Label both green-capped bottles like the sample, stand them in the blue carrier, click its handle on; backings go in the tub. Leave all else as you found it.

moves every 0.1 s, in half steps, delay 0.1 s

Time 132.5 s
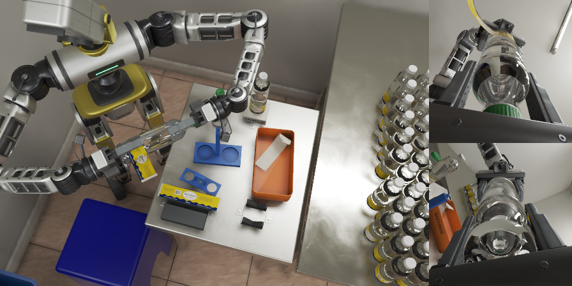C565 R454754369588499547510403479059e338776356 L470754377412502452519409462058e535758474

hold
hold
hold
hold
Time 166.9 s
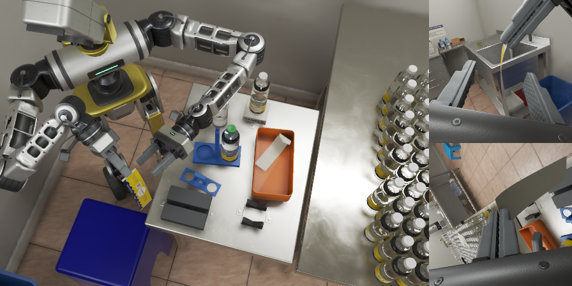C565 R446754347557564449452577543001e363763351 L456760353433500426432542560060e531762455

hold
hold
hold
hold
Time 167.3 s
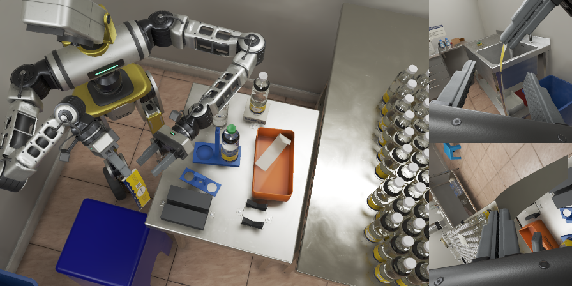C565 R446754347557564449452577543001e363763351 L456760353433500426432542560060e531762455

L491500491
L483500480
L473500470
L466500463
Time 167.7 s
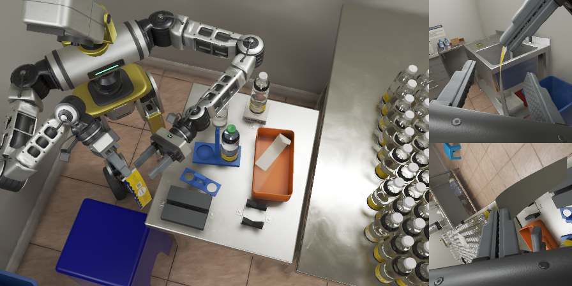C565 R446754347557564449452577543001e363763351 L452760349433500426432542561060e530762450

L462500461
L464500461
L473500468
L480500477
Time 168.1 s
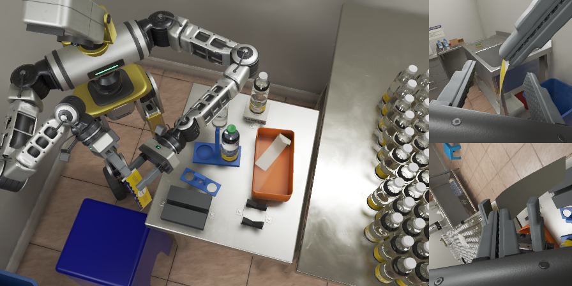C565 R446754347557564449452577543001e363763351 L446759342433500426432542561060e526761442

L490500489
L495500497
hold
L500500500500500500460
